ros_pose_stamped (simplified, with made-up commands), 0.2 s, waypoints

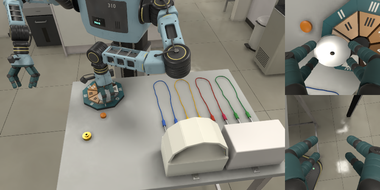R 441 -268 110, 52 20 -83, 36 -93 0, 52, tips 19 -34 131, 19 34 131, -19 34 131, -19 -34 131. L 326 69 67, 1 1 -100, -68 -73 -1, 57, tips 19 36 131, 19 -37 131, -19 -37 131, -19 37 131. Base. Camera 926 498 786, -65 -27 -71, -37 93 -1
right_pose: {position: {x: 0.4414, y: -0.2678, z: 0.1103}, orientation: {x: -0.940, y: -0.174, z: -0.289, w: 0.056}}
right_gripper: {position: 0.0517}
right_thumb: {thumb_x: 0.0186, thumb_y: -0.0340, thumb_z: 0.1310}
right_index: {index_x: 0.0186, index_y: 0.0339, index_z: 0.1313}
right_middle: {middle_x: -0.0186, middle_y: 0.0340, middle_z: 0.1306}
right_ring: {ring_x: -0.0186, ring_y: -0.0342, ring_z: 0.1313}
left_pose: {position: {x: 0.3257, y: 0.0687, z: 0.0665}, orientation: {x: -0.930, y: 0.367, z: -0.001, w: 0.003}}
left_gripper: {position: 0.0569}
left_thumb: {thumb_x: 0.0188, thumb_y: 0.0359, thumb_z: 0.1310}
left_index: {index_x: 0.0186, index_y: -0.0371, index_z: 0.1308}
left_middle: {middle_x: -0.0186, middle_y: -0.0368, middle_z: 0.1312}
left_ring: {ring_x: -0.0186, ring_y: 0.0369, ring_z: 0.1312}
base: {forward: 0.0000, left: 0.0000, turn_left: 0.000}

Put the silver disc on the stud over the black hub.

right_pose: {position: {x: 0.4420, y: -0.2681, z: 0.1099}, orientation: {x: -0.938, y: -0.177, z: -0.293, w: 0.055}}
right_gripper: {position: 0.0519}
right_thumb: {thumb_x: 0.0186, thumb_y: -0.0337, thumb_z: 0.1310}
right_index: {index_x: 0.0186, index_y: 0.0346, index_z: 0.1313}
right_middle: {middle_x: -0.0186, middle_y: 0.0333, middle_z: 0.1307}
right_ring: {ring_x: -0.0186, ring_y: -0.0343, ring_z: 0.1313}
left_pose: {position: {x: 0.2863, y: 0.0289, z: 0.0653}, orientation: {x: -0.923, y: 0.384, z: 0.002, w: 0.001}}
left_gripper: {position: 0.0426}
left_thumb: {thumb_x: 0.0186, thumb_y: 0.0314, thumb_z: 0.1301}
left_index: {index_x: 0.0186, index_y: -0.0298, index_z: 0.1301}
left_middle: {middle_x: -0.0186, middle_y: -0.0292, middle_z: 0.1298}
left_ring: {ring_x: -0.0186, ring_y: 0.0292, ring_z: 0.1298}
base: {forward: 0.0002, left: 0.0000, turn_left: 0.000}
